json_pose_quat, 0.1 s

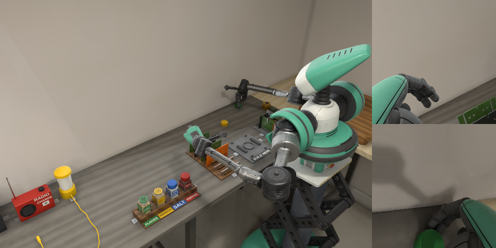R 700 -232 18, -2 0 -100, 71 -70 -1, 51, tips 15 13 125, 24 80 126, 6 79 125, -10 41 66, -22 39 59. L 373 403 219, 41 -44 -80, -86 10 -50, 60, tips 15 -9 124, 24 -84 126, 6 -84 125, -10 -40 66, -22 -39 60. Base. Camera -567 1212 1130, 65 -51 -56, -62 -78 0
{"right": {"position": [0.700, -0.232, 0.018], "rotation": [0.002, -0.922, -0.388, 0.008], "gripper": 0.051, "thumb": [0.015, 0.013, 0.125], "index": [0.024, 0.080, 0.126], "middle": [0.006, 0.079, 0.125], "ring": [-0.010, 0.041, 0.066], "little": [-0.022, 0.039, 0.059]}, "left": {"position": [0.373, 0.403, 0.219], "rotation": [0.027, -0.590, 0.743, -0.316], "gripper": 0.060, "thumb": [0.015, -0.009, 0.124], "index": [0.024, -0.084, 0.126], "middle": [0.006, -0.084, 0.125], "ring": [-0.010, -0.040, 0.066], "little": [-0.022, -0.039, 0.060]}, "base": [0.000, 0.000, 0.000]}

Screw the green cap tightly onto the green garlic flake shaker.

{"right": {"gripper": 0.043, "thumb": [0.015, 0.016, 0.125], "index": [0.024, 0.075, 0.126], "middle": [0.006, 0.074, 0.125], "little": [-0.021, 0.039, 0.059]}, "left": {"position": [0.372, 0.403, 0.219], "ring": [-0.010, -0.041, 0.065], "little": [-0.021, -0.039, 0.060]}}
